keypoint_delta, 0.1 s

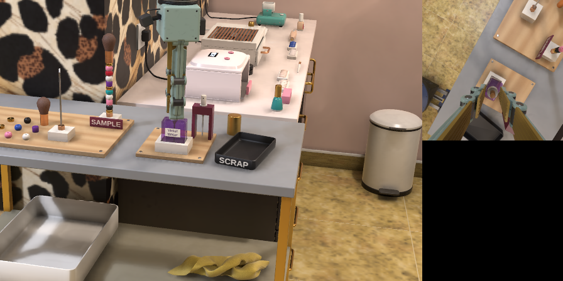R -61 506 1551, 0 100 0, -19 0 98, 36. Camera 1424, 2 35 93, 100 -4 0

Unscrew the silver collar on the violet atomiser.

R500500500493500535507500465
